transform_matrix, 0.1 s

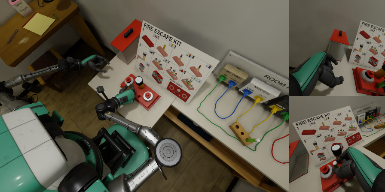R 473 81 99, 54 56 -63, 72 -69 2, 2, tips 16 34 124, 16 57 126, 6 45 63, -10 43 56, -22 42 51. L 475 292 95, 30 -73 -61, -92 -38 -1, 28, tips 15 -17 124, 15 -76 125, 6 -43 74, -10 -40 66, -21 -39 59. Base. Camera 369 -243 754, 16 31 -94, 66 -74 -13
right matrix: 0.423 0.724 0.544 0.473 0.465 -0.689 0.556 0.081 0.778 0.017 -0.628 0.099; gripper: 0.002; thumb: 0.016 0.034 0.124; index: 0.016 0.057 0.126; middle: 0.006 0.045 0.063; ring: -0.010 0.043 0.056; little: -0.022 0.042 0.051
left matrix: 0.229 -0.925 0.304 0.475 -0.570 -0.381 -0.728 0.292 0.789 -0.006 -0.614 0.095; gripper: 0.028; thumb: 0.015 -0.017 0.124; index: 0.015 -0.076 0.125; middle: 0.006 -0.043 0.074; ring: -0.010 -0.040 0.066; little: -0.021 -0.039 0.059
base: 0.000 0.000 0.000

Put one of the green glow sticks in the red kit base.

right matrix: 0.417 0.724 0.549 0.474 0.472 -0.689 0.550 0.081 0.777 0.029 -0.629 0.091; gripper: 0.000; thumb: 0.016 0.036 0.123; index: 0.016 0.055 0.125; middle: 0.006 0.045 0.062; little: -0.022 0.042 0.050
left matrix: 0.229 -0.925 0.304 0.475 -0.570 -0.381 -0.728 0.292 0.789 -0.007 -0.614 0.095; thumb: 0.015 -0.018 0.124; index: 0.015 -0.077 0.125; middle: 0.006 -0.044 0.075; ring: -0.010 -0.039 0.066
